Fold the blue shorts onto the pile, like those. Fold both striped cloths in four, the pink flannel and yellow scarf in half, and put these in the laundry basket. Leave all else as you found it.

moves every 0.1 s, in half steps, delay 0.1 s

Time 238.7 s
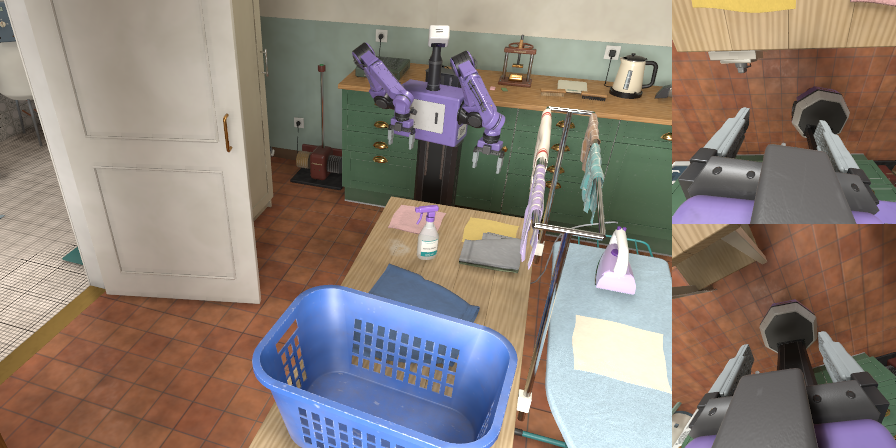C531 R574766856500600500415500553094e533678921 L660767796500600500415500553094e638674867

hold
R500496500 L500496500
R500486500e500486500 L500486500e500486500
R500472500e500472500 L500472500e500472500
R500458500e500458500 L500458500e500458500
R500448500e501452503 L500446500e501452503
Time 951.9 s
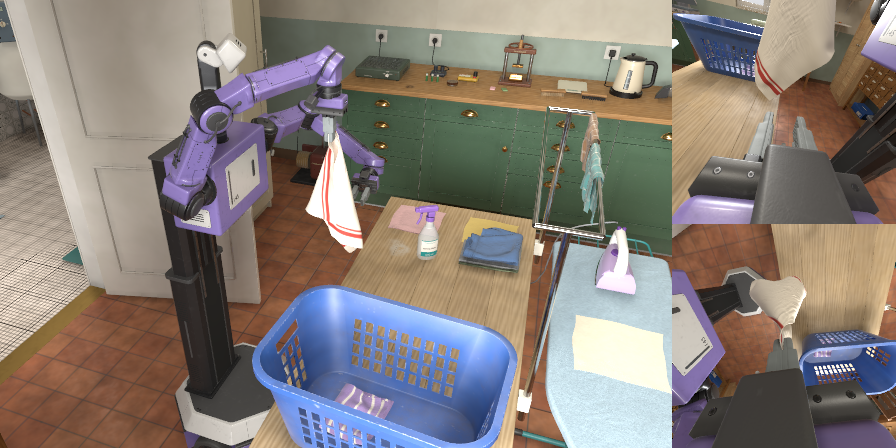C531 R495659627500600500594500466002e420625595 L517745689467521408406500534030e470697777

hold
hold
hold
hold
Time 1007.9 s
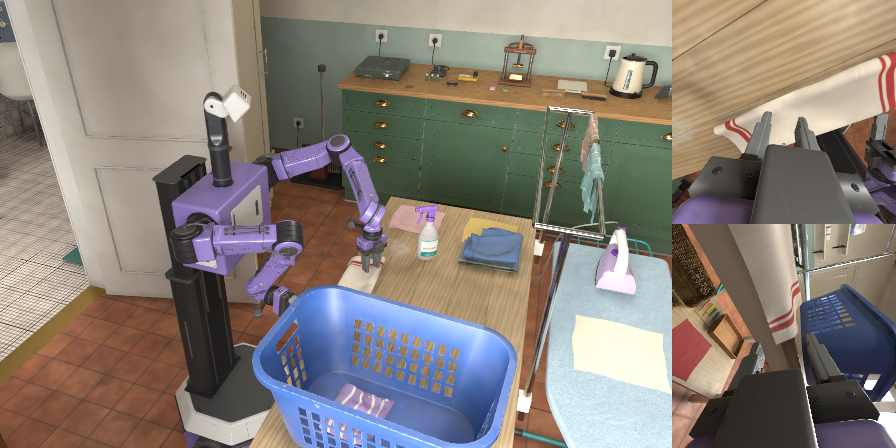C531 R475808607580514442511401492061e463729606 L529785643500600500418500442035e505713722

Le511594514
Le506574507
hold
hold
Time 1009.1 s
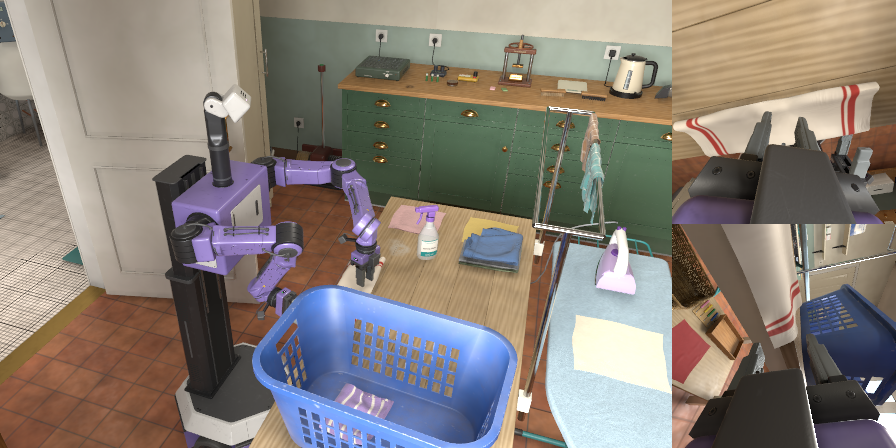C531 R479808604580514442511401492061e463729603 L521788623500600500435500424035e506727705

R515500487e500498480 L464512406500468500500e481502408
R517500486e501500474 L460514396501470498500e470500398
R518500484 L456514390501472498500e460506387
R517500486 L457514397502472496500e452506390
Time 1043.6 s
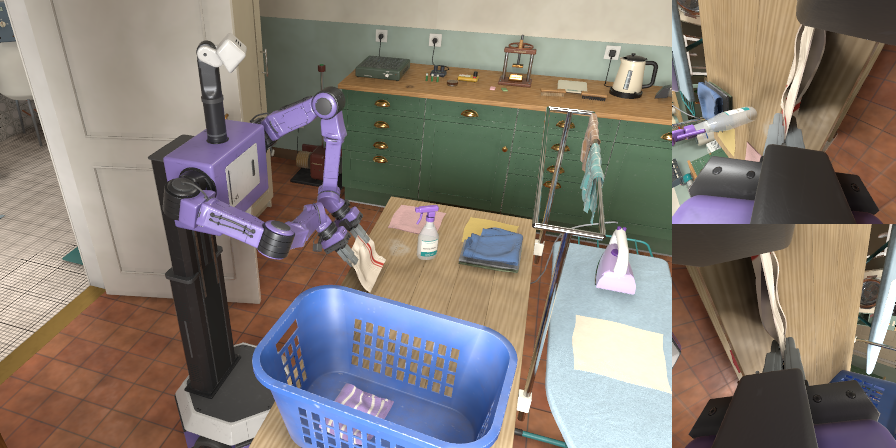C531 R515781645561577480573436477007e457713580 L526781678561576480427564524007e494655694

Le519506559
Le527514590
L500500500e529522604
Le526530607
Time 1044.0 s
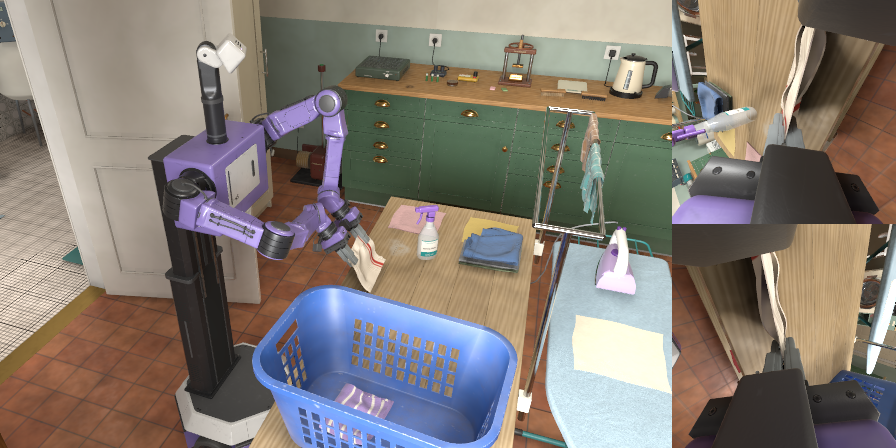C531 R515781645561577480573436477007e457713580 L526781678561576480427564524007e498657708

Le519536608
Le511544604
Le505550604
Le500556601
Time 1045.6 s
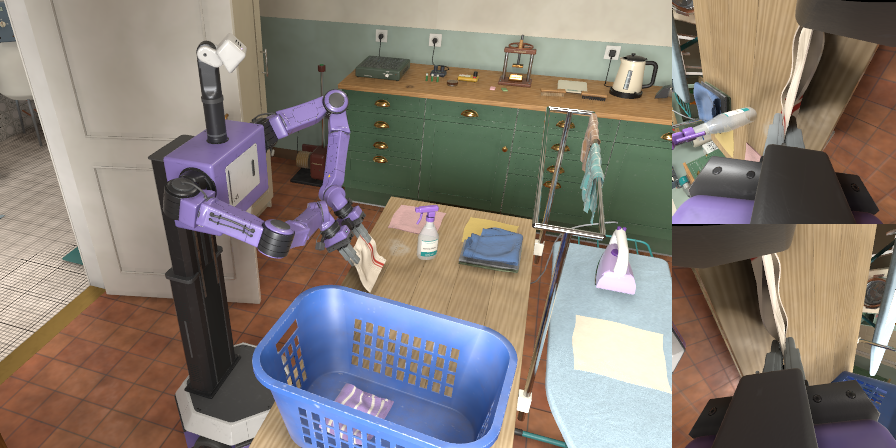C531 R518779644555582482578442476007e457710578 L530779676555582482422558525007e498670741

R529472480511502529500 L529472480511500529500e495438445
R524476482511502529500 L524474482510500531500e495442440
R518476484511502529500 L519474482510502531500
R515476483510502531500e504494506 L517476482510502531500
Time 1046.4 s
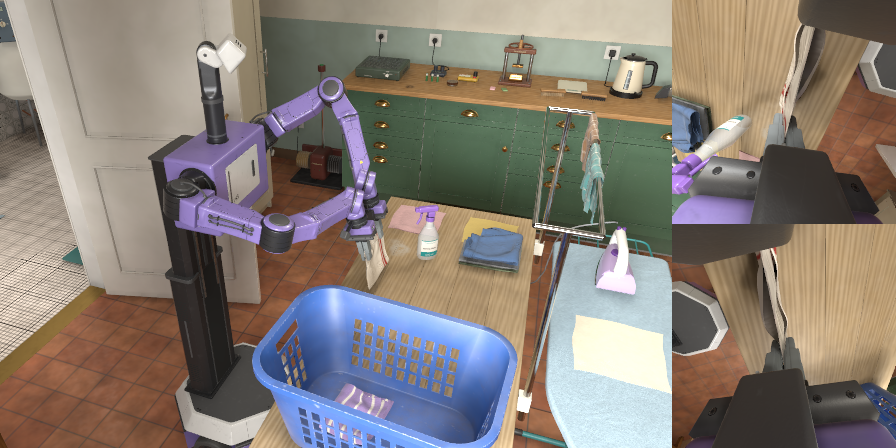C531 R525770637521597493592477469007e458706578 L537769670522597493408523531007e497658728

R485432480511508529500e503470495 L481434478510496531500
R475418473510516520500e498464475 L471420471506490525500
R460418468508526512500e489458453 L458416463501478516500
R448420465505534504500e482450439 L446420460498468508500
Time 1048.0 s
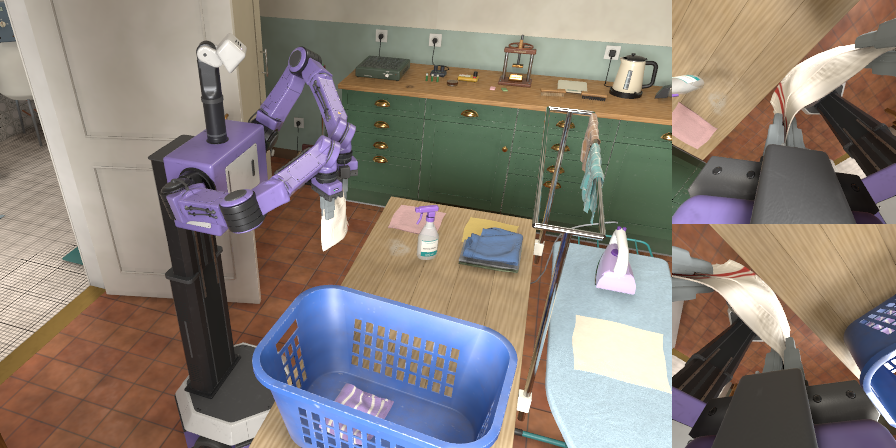C531 R491716618502600503555502417007e439669550 L501716648499600497404498471007e471629722

R458436492499516502500e465456490 L458434487499486502500e483492518
R459436492499514502500e466456493 L459434490499486502500e497502525
R462434496499514502500e466456498 L461436493499486502500e504506524
R466438498500512500500 L465438495500488500500e506508520
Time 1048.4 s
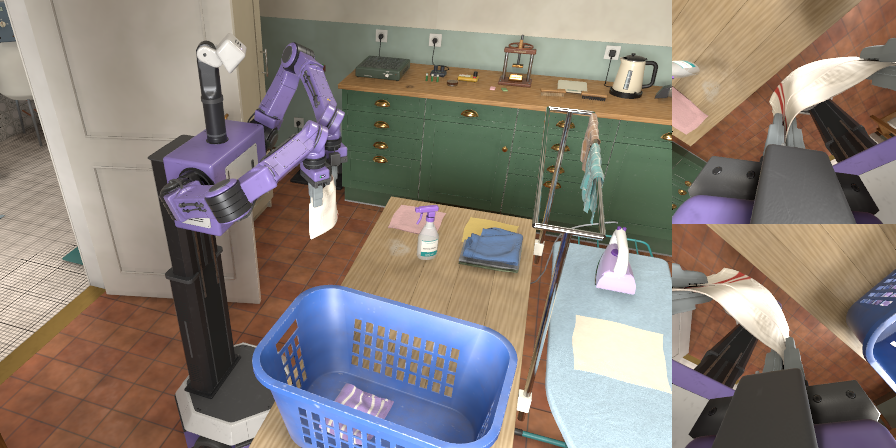C531 R483703617502600503547502412007e432661548 L493703645499600496408498462007e469628726

R477458498 L477458498502492501500e506506511
hold
R498498499499502502500
hold
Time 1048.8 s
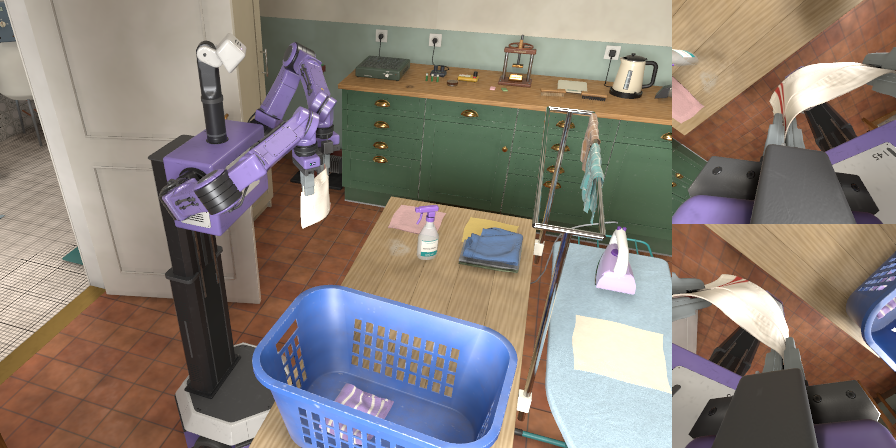C531 R479696616502600503543502410007e429658548 L489696645499600497409498458007e469629727

hold
L500500500
hold
hold
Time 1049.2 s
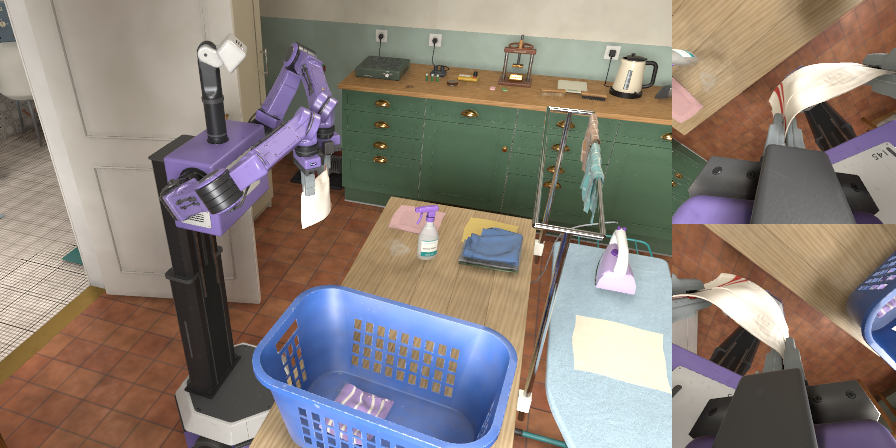C531 R479697617501600503542502409007e430657548 L489696645499600497409497458007e469629727

R498498499
hold
hold
hold
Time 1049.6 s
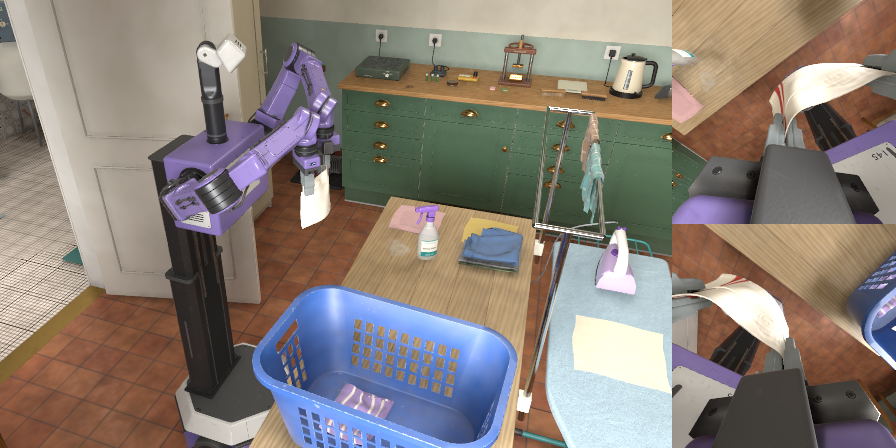C531 R479696616501600503542502409007e429657548 L489696645499600497409497458007e469629727

hold
B500500497
B499500490
B499500481
B498500473
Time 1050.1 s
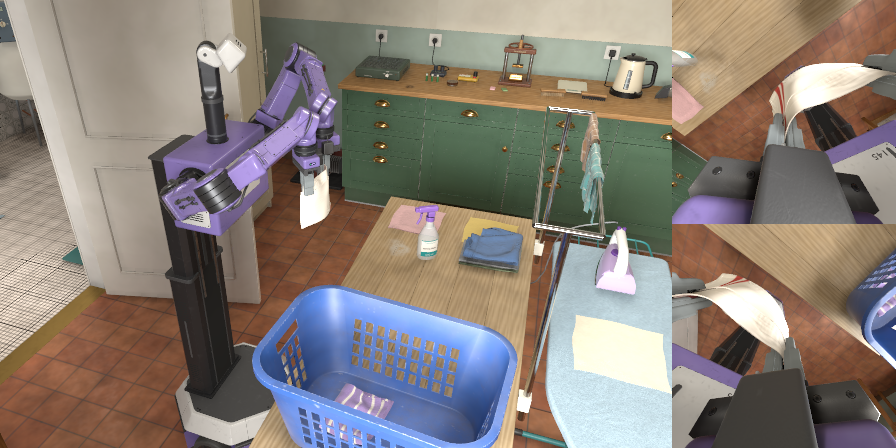C531 R478696615501600503541502409007e426657548 L489697643498600497409497459007e471629725

B498500466
B497500459
R498500499 L498500499 B497500452
R498500499 L498500499 B497500446
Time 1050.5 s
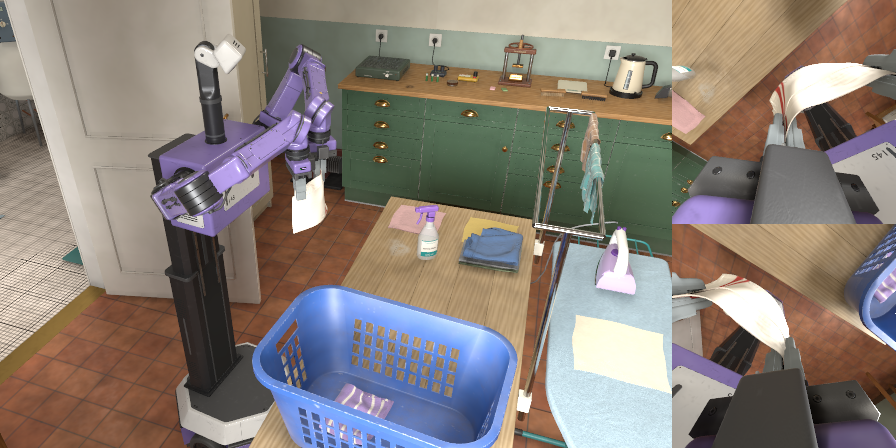C531 R471696607502600503531502405007e411657545 L485696634498600497405497470007e477629716

B497500441
B496500436
R498500499 B495500431
L498498499 B495500426
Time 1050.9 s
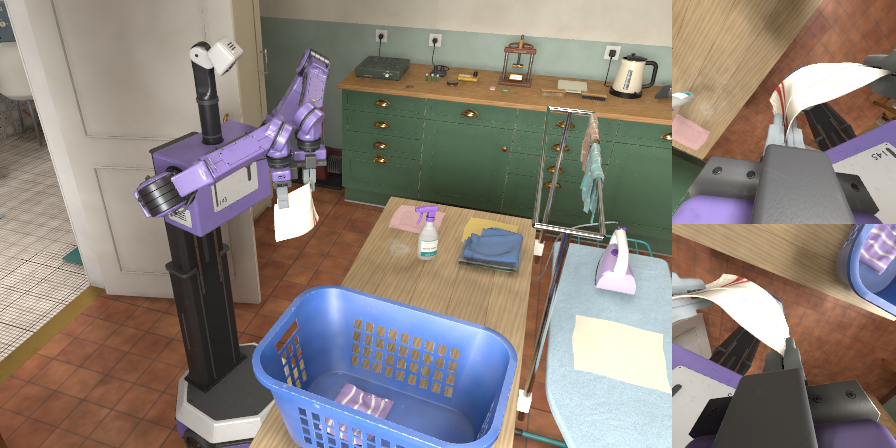C531 R458696594502600502513502401007e386657545 L477697618498600497401497487007e484629700

B495500423
B495500420
R498500499 B495500418
B495500417
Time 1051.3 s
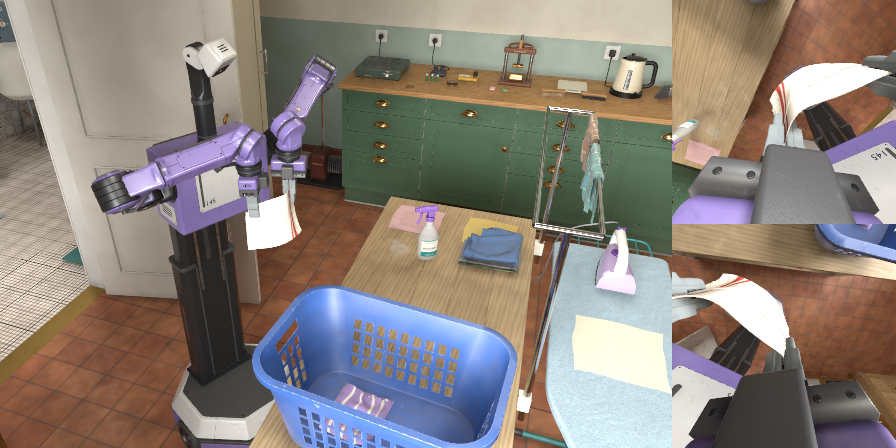C531 R438696583503600502489502401007e357657552 L462696602497600498401497511007e488629679

B494500416
B494500416
B495500416
L499500502 B495500418
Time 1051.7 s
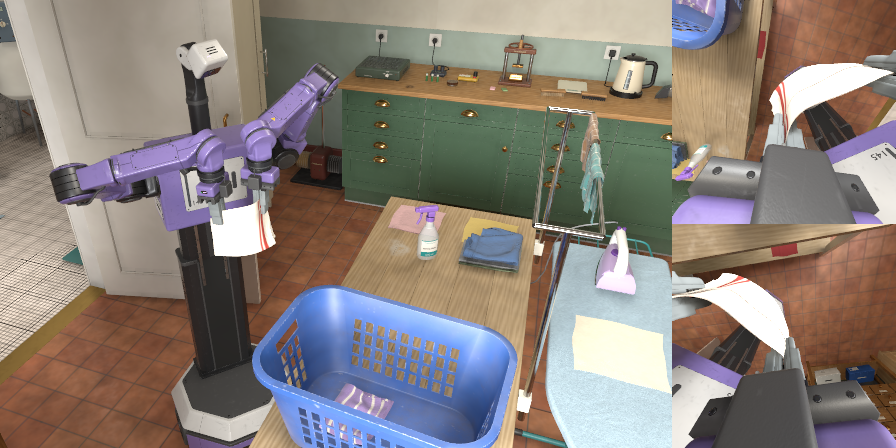C531 R414696576503600501465502406006e328657566 L442696588497600499406497535007e487629657

B495500420
B495500423
B495500427
B495500432
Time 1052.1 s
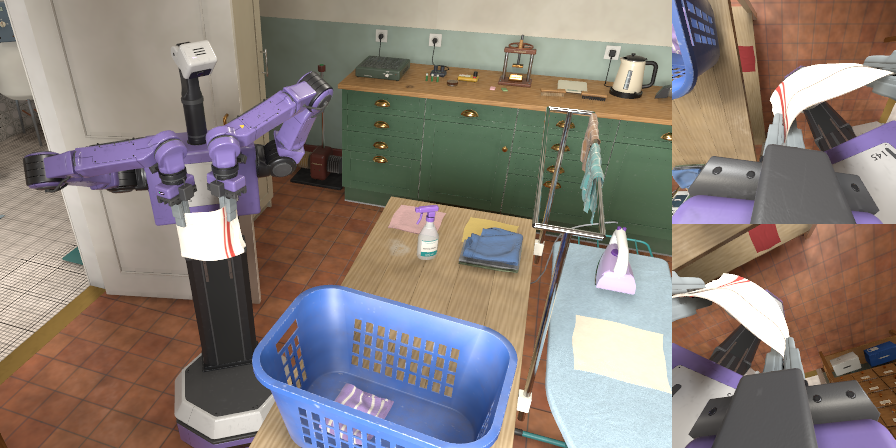C531 R391696575503600500444502417006e305657585 L421697580497600500417497556007e481629637

B496500436
B496500441
R503500499 B496500448
L502500501 B497500455
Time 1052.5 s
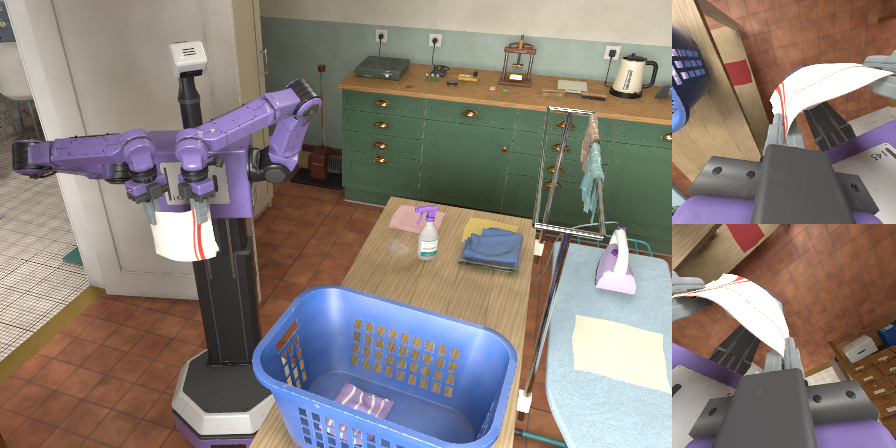C531 R373696578503600500429502429006e291657604 L404697578497600500429497571007e473629623

B497500461
B498500468
B498500475
L503500499 B499500483
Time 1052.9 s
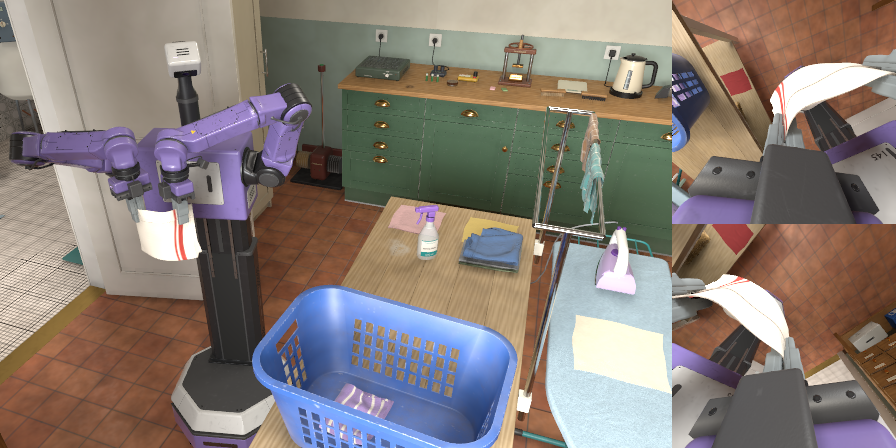C531 R363696581503600499422502438006e285657615 L393696578497600501438497578007e468629616

R503500499 B499500491
B502500497
B509500500
B519500501
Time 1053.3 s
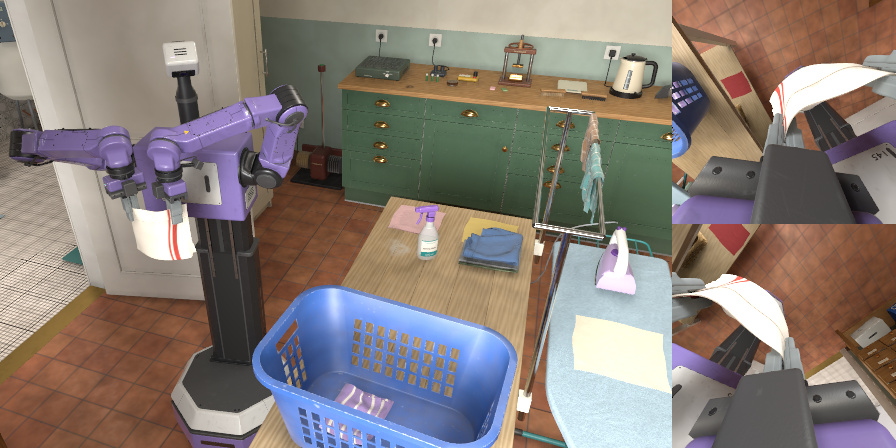C531 R361696582503600499420502440006e284657616 L391697578497600501440498580007e467629614

B530500502
B540500502
B549500502
B556500501
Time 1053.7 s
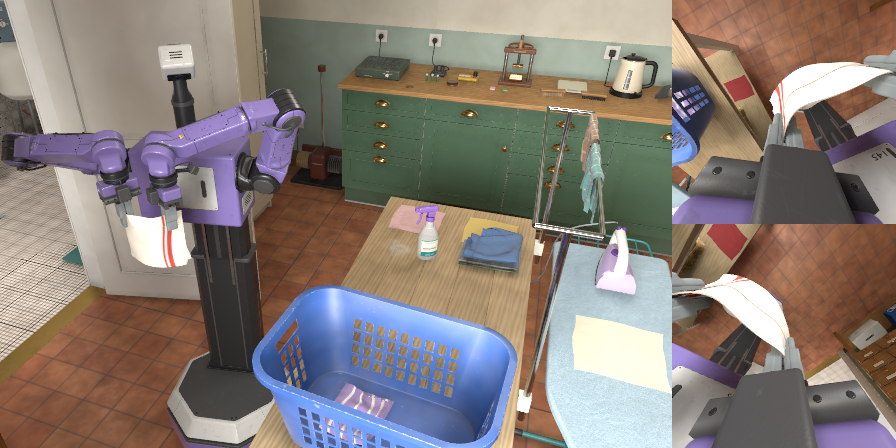C531 R359696568503600499420502440006e281657599 L389696564497600500440498580007e464629597

L502500496 B561500501
B564500501
B567500500
B567500500
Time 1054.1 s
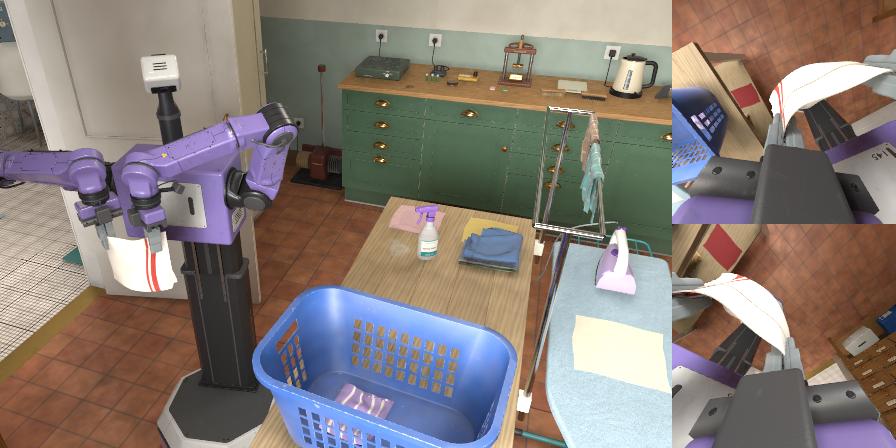C531 R355696541503600499420502440006e277657572 L385696537497600501440497580007e460629570

B566500500
B562500500
B557500499
B551500499
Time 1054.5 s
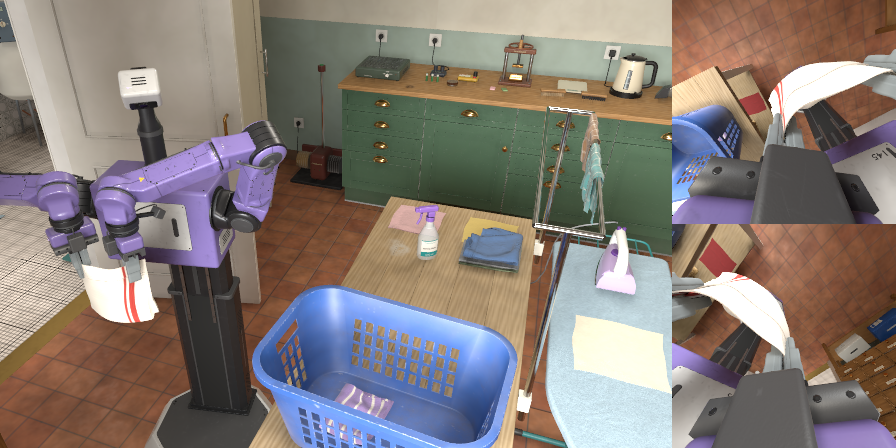C531 R350697513503600500420502440006e273657545 L380697508497600501440497580007e456629543

B543500500
B533500500
B523500500
B512500500
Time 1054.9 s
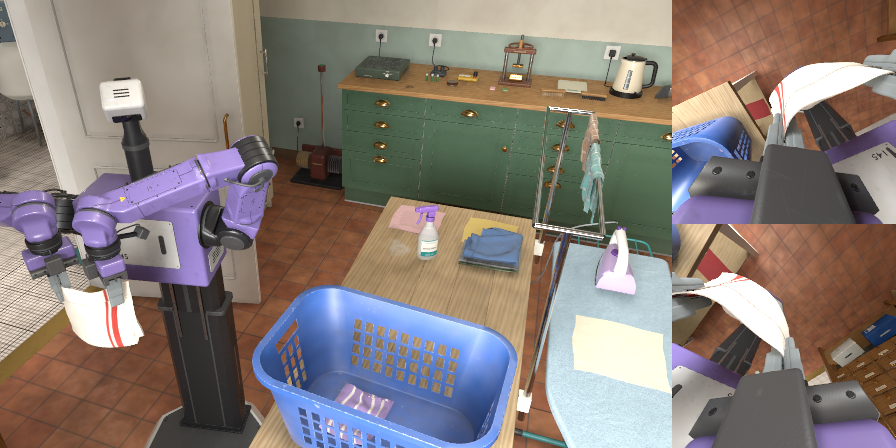C531 R347697495503600500420502440006e271657530 L378697491497600501440497580007e454629528

B504500501
B501500506
B502500513
B504500522
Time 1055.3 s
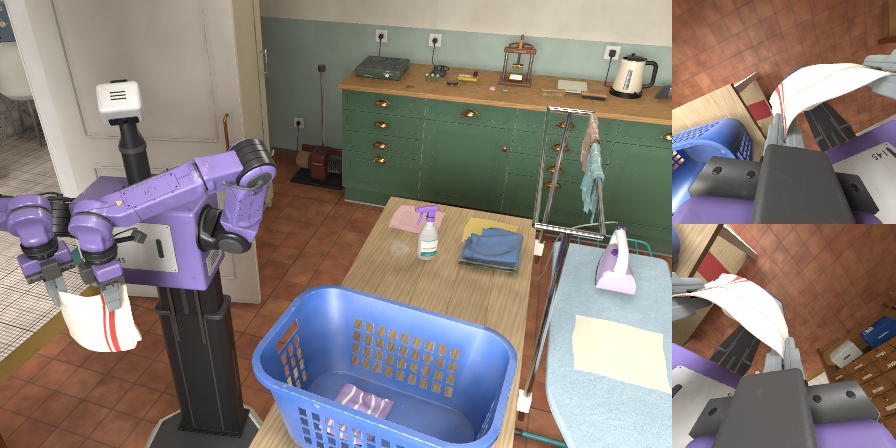C531 R349696494503600499421502439006e272657526 L379696490497600501439498579007e455629528

B507500530
R503502495 L503502495 B509501538
R503500497 B510501545
B510501552
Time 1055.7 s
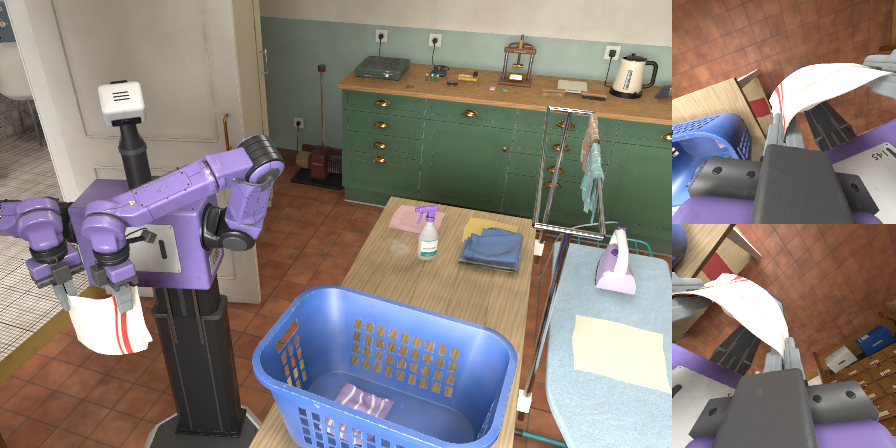C531 R357697488503600500427502431006e279657512 L388697487497600500431497573007e460629533

L503498503 B512501557
B513501563
B514501567
B515501572
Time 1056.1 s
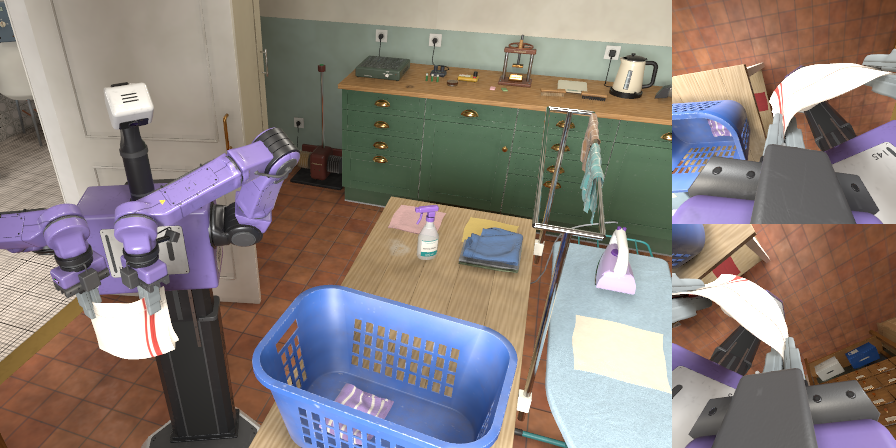C531 R375696482503600500441502420006e294657489 L405696486497600500420497559007e468629545

R503500499500498500500 B516501576
B517502579
B517502581
L503500503500498500500 B517502582
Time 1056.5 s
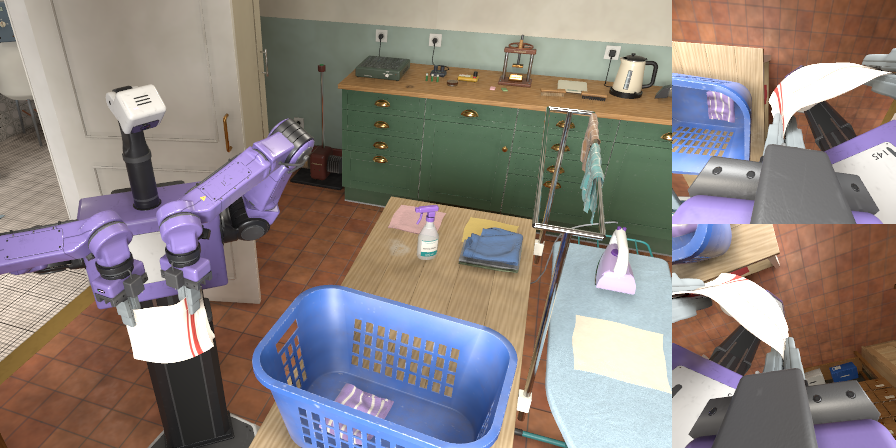C531 R399696477503600501462502408006e319657465 L427696488497600499408497539007e475629560

B517502582
B518502582
B518502582
B517502581
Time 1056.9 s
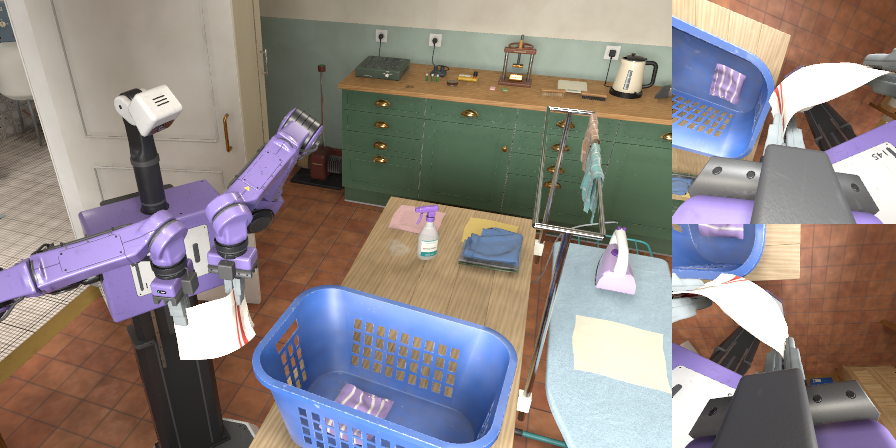C531 R425696478503600502486502401006e351657447 L449697497497600498401497514007e478629578

B516502578
B516502575
L497498501 B515502571
B514501567
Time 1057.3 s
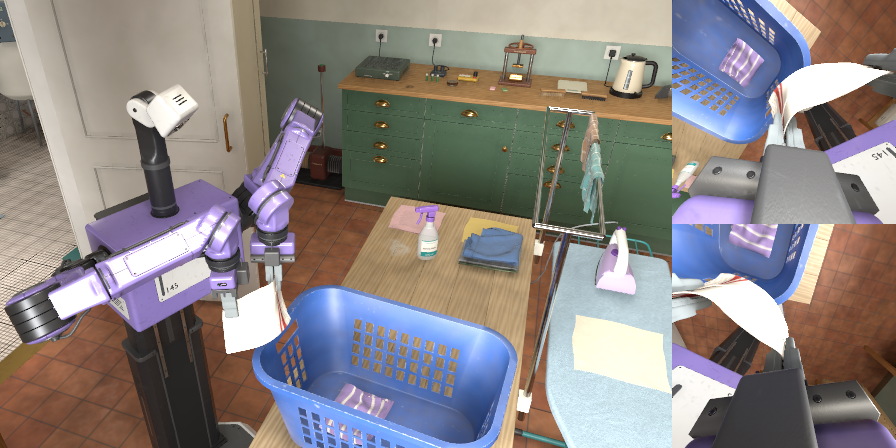C531 R446696485502600502507502400006e375657439 L466697508497600498400497493007e478629591

B513501562
B512501558
B511501552
R497500501 B509501546
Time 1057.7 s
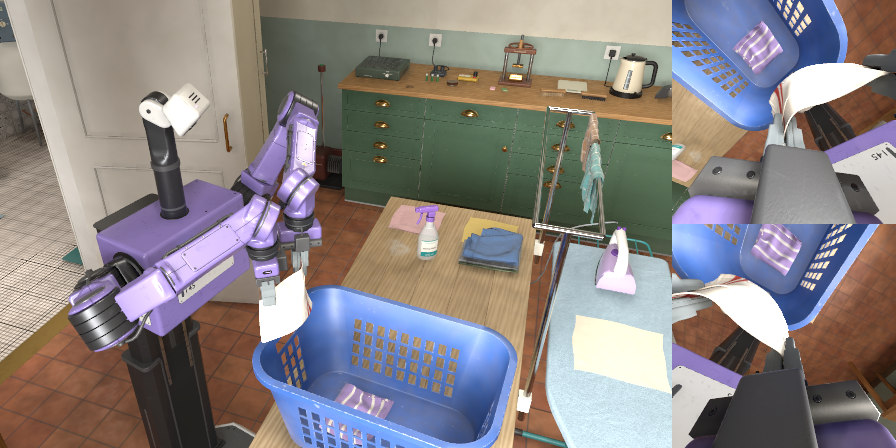C531 R464696494502600503526502403006e403657436 L479696520498600497403497474007e474629605

B507501539
B506501532
B505501524
L499500497 B503501516
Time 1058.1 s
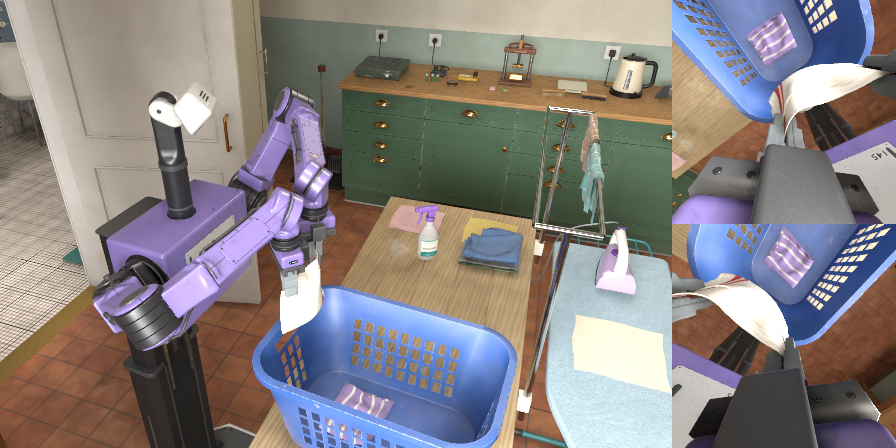C531 R474696502501600503537502407006e420657437 L486697530498600497407497463007e471629613

R499500497 B501501508
hold
R496498498 L496498498
hold
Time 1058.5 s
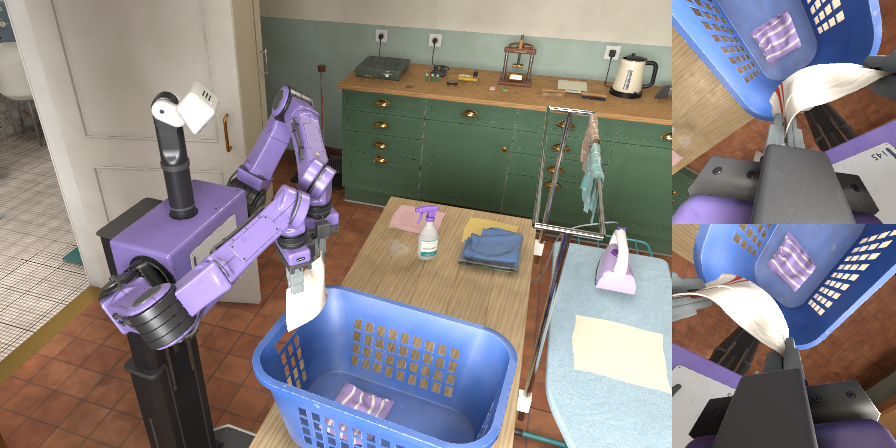C531 R476697504501600503540502408006e424657437 L488697532498600497408497460007e470629614

hold
hold
R520508490499502497500 L522508490499500497500e527514495 B500500500
R540518481500504496500 L543518478497500497500e542524486
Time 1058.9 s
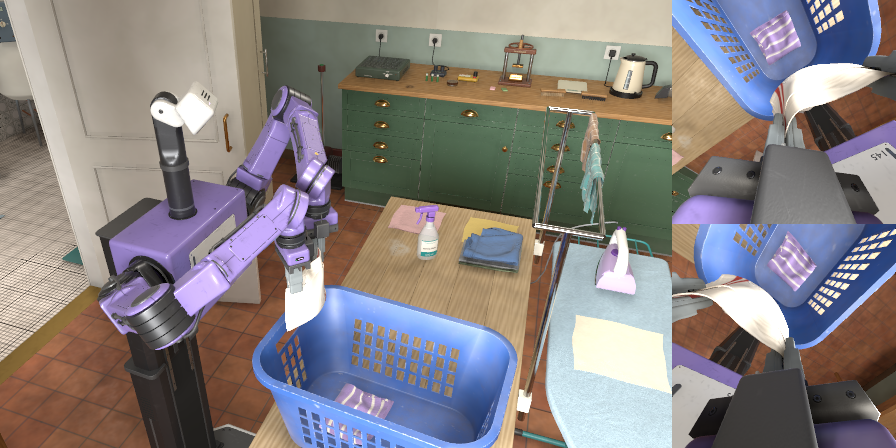C531 R476696504502600503540502408006e425658437 L487696532499600497408498460007e471629614

R557526471499506493500 L561526469495500496500e544524476
R565532468499508493500 L567532465496500494500e533520471
R566536467499508493500 L571536465494500493500
R568540467499508493500 L571540465495500491500
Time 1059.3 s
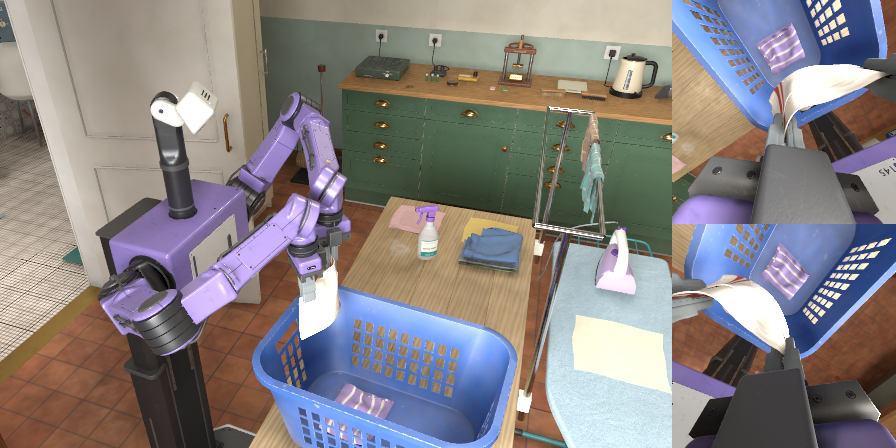C531 R485700499505600502537500407006e427661437 L497701527501600495408499460007e477633610

R571544465498510490500e522538499 L576544464493500490500
R577550463497510488500e524544500 L579550462493500490500e526522457
R581558463497508488500e524548500 L583556459492498490500e529526456
R581562463497506488500e525546503 L585562460492496488500e529530456
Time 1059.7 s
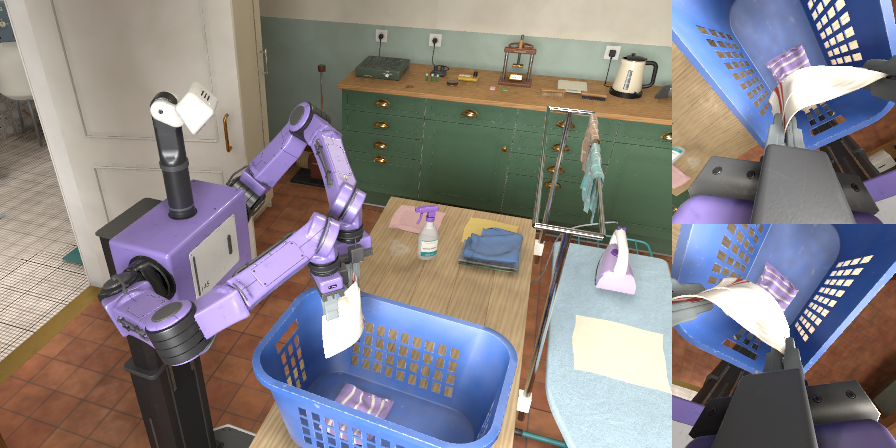C531 R500710492511599500530497405006e432670437 L512710519507599491408503460007e484639601

R578566463496506485500e522548504 L581566463493494486500e530536459
R575568466496504485500e523546506 L576568464491494485500
R570568468496504485500e518548504 L570566468491496487500
R564566470495504487500e517548506 L564566470492496488500
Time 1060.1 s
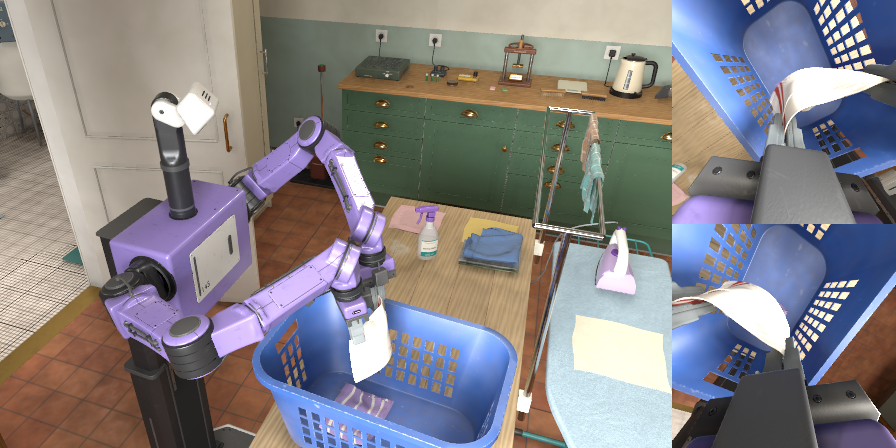C531 R515722485519598498527493404006e437678438 L527722512515598487410508457007e490646593

R558564474495504487500 L558564474493496490500
R554562479496504489500 L553560476493496490500
R549558481498504490500 L547556480493496490500
R541552482498502490500 L539552483495496491500
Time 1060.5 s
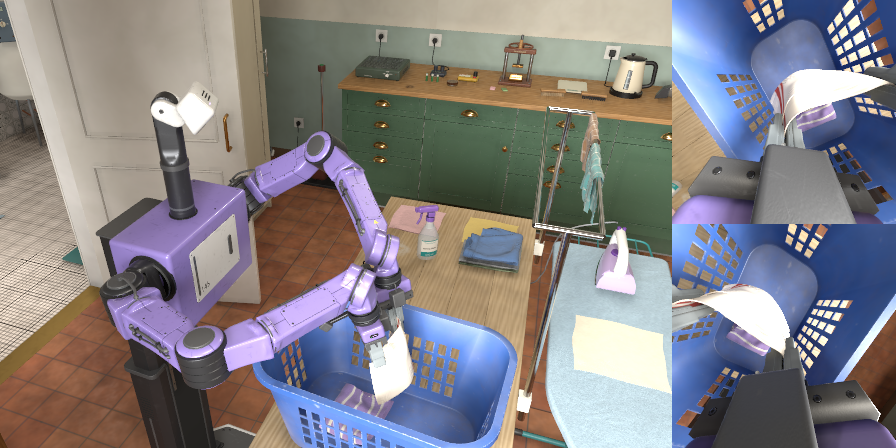C531 R526735480525597495524489403006e440686440 L538734507520597484411511455007e494653587

R526534488 L525534489
R511514494 L511514494
L503500499499500497500
hold
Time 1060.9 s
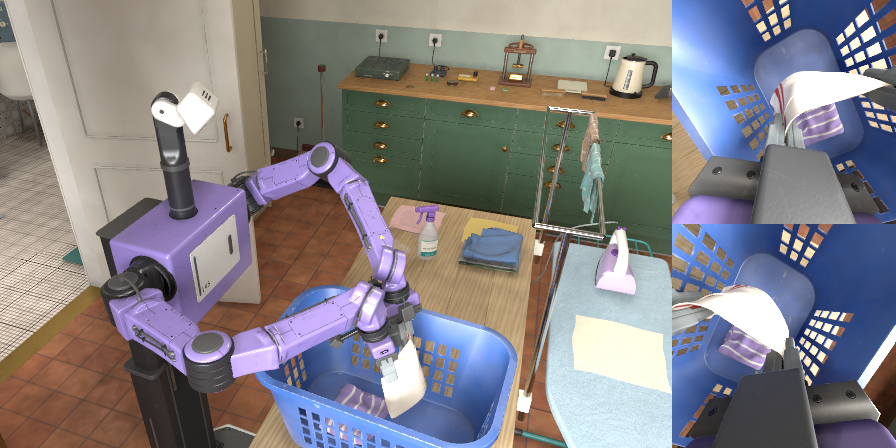C531 R530740478529596494523487403006e441688441 L542740505523596483412513454007e495656584

L499498502
hold
hold
hold
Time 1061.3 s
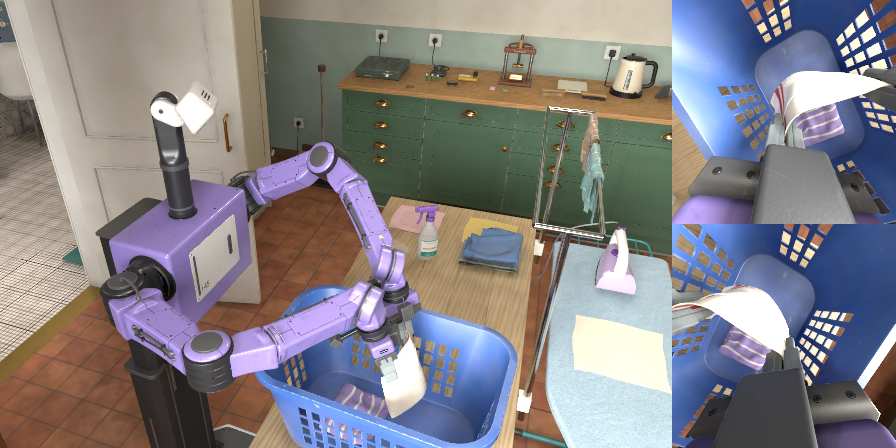C531 R530740478529596494523487403006e441688441 L542740505524595482412513454007e495656584

hold
Re501482503
R499500502e499450506
Re501420516
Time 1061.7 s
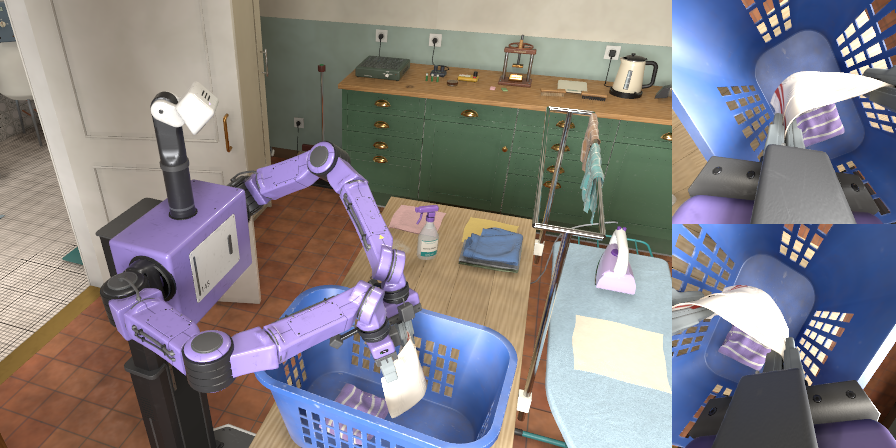C531 R530740478529596494523487403006e441687441 L542740505524595482412513454007e495656584

Re501412522
Re499412530
Re499414539
Re499414550
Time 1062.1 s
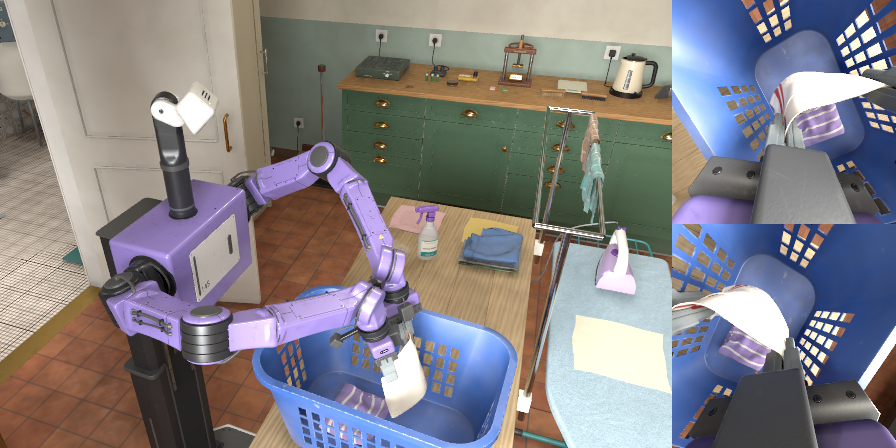C531 R530740479529596494523487404006e441668446 L542740505524595482412513454007e495656584

Re500422557
Re501428564
Re503438570
Re503444574
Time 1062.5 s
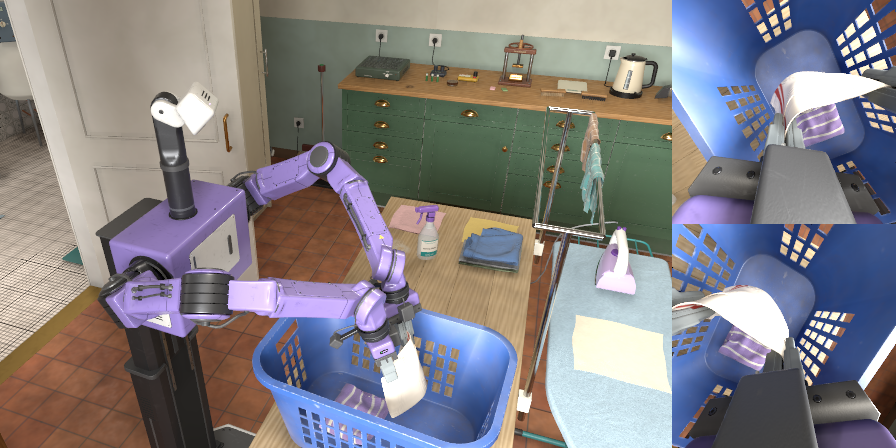C531 R530740479529596494523487403006e441654458 L542740505524595482412513454007e495656584

Re503454574
Re502462576
Re504470577
Re505478575
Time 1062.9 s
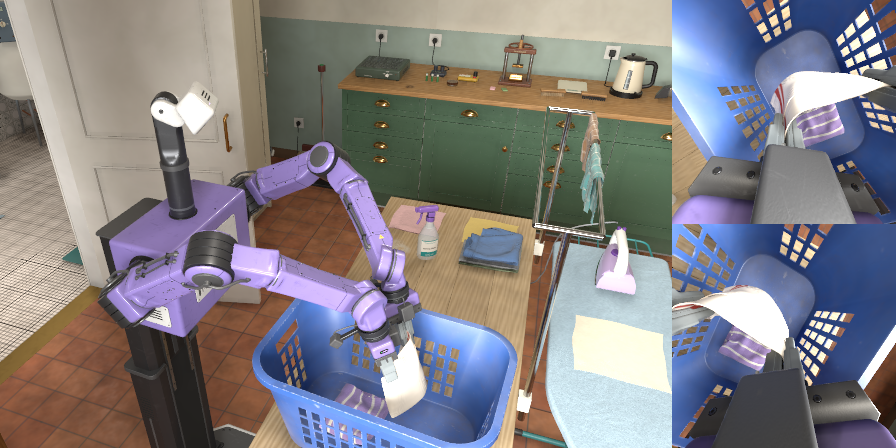C531 R530740478529596494523487403006e442647472 L542740505524595482412513454007e495656584

R500498500e503486556
R500498500500502500500
hold
hold
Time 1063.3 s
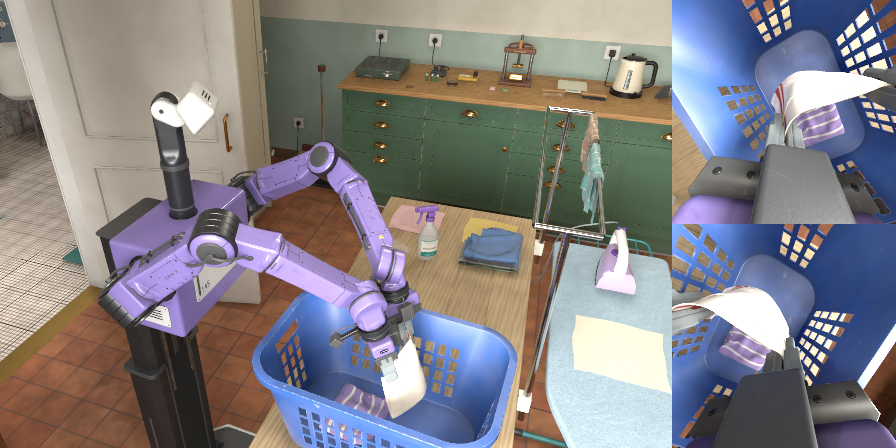C531 R530740479529596494522487403006e442645479 L542740505524595482412513454007e495656584

hold
hold
hold
Le493492492
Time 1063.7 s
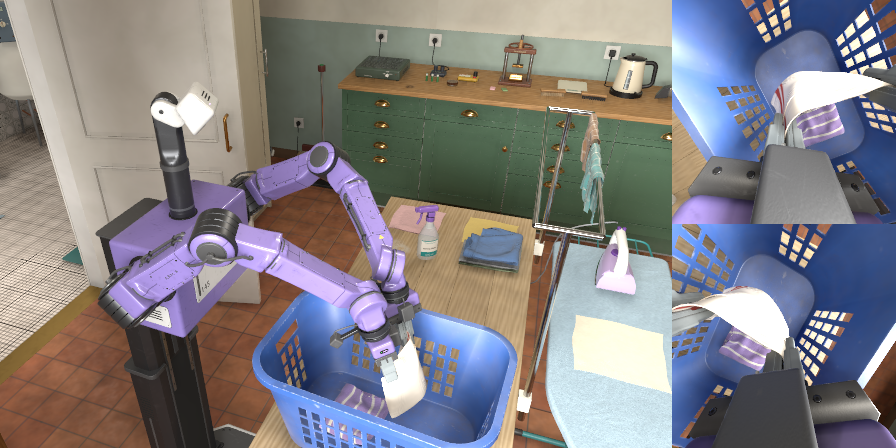C531 R530740478529596494522487403006e442645479 L542740505524595482412513454007e495656584

Le478476477
Le464466464
Le458466457
Le457470456
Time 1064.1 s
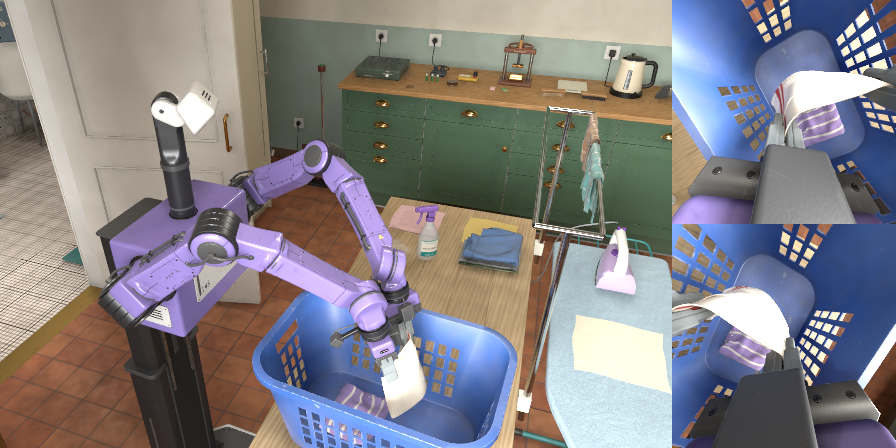C531 R530740478529596494522487403006e442645479 L542740505524595482412513454007e489651579

Le457474454
Le465482462
hold
hold
